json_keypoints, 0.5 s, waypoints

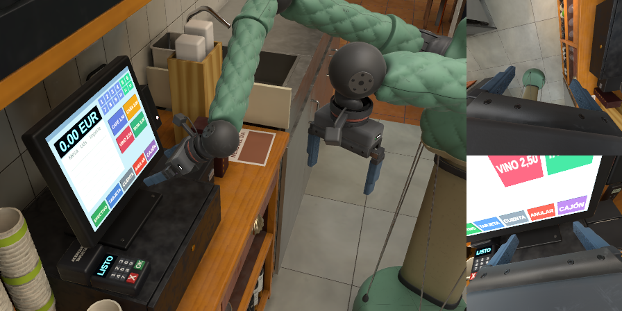R 970 -504 282, 33 -74 -59, -91 -41 0, 110. L 910 -36 483, 0 0 -100, 0 -100 0, 110. Camera 1538 277 1035, -59 -54 -60, -67 74 -1
{"right": {"points": [930.0, -415.9, 353.1, 1028.9, -477.7, 282.2, 910.4, -531.1, 282.6]}, "left": {"points": [909.9, -35.9, 602.7, 909.8, -100.8, 482.6, 909.7, 29.2, 482.7]}}

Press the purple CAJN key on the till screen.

{"right": {"points": [929.8, -417.9, 353.1, 1028.6, -479.7, 282.1, 910.1, -533.1, 282.5]}, "left": {"points": [911.1, -38.1, 601.8, 910.9, -102.8, 481.6, 910.8, 27.2, 482.0]}}
